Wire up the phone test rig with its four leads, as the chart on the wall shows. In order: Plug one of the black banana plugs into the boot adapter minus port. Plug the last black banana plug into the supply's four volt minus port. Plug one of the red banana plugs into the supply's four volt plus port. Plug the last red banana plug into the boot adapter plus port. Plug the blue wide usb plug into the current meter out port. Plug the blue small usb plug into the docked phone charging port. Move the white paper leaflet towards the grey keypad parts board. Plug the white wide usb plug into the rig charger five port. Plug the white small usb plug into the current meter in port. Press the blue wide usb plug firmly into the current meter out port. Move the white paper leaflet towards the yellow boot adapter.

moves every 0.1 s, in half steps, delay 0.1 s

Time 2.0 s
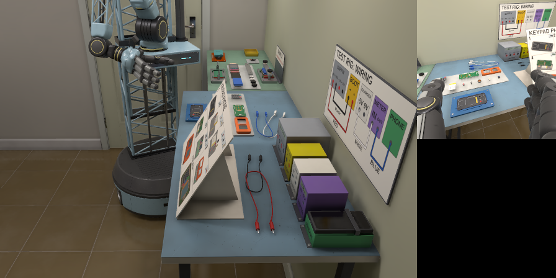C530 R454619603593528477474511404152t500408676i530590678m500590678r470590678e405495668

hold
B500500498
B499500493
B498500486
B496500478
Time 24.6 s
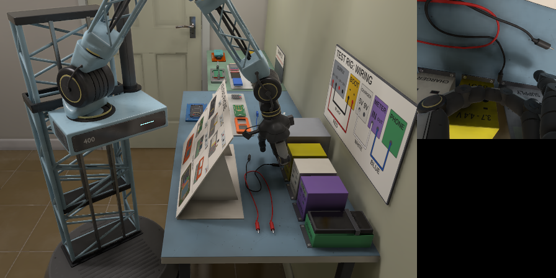C530 R561660494525596507484497599000t500487657i530596676m500505658r470596676e470503488

Ri500520486m500512502r500525483
Ri500513491
Rr500506494
Ri500504497m500501500r500504496
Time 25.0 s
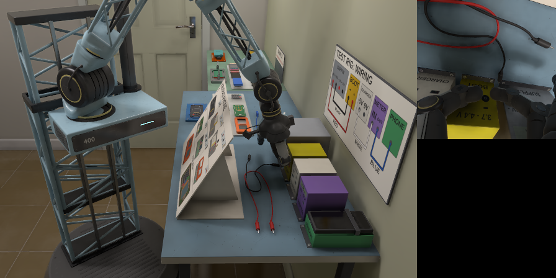C530 R561660494526596507485497599013t500481658i530621660m500517660r470621660e470503489

R496500502r500504496
R485500504499502506500t500501500i500501499m500499500r500503497
R475500505499504510500t500501500
R477502505499504512500
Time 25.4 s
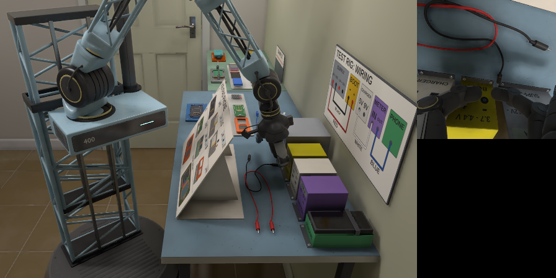C530 R560660495524597507485497599014t500480658i530625657m500518660r470621660e470503489

R482506502499504510500i500502498r500503497
R490508501499504510500r500503497
R494508501499504510500r500503497
R498504502499502508500r500503497
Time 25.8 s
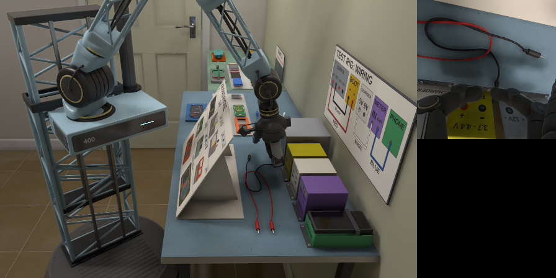C530 R556662496517598505489497599013t500481658i530623659m500517660r470619662e471503492

Rr500503497
Rr500503497
Rt500502500i500502498m500498500r500507493
Rt500505500m500495500
Rm500495500
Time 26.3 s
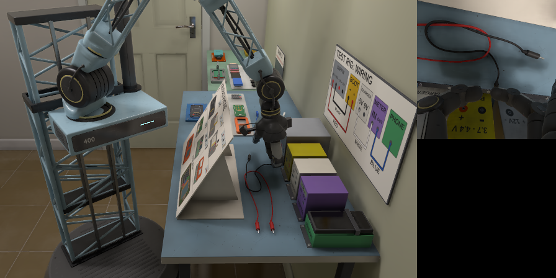C530 R555662496514599505490497599012t500481658i530623659m500517660r470616664e472503492

Rt500504500m500495500
Rt500504500m500495500
Rt500504500m500495500
Rt500504500m500496500
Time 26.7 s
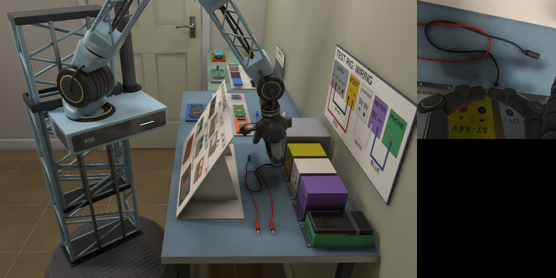C530 R555662496514599505490497599003t500485658i530622659m500512660r470619662e472503493

R506498501t500504500
R512494501t500501499i500502498m500496498r500505495
R516492502t500501498i500499501r500502498
R514492502t500501498i500497502m500495497r500501500
